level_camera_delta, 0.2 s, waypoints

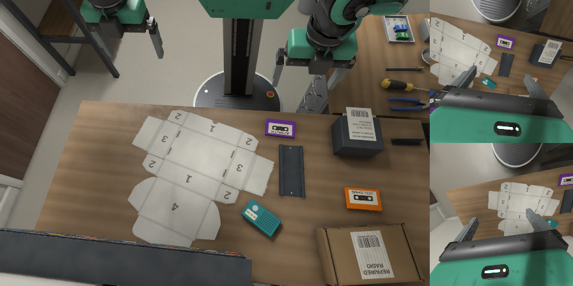R -207 409 408, 0 100 0, 100 0 -10, 110. L 172 435 327, 0 100 0, 100 0 -9, 110. Base. Camera 752, -5 92 39, 100 5 0

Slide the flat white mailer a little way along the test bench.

R497500501500500500500 L497499501500500500500 B493468500
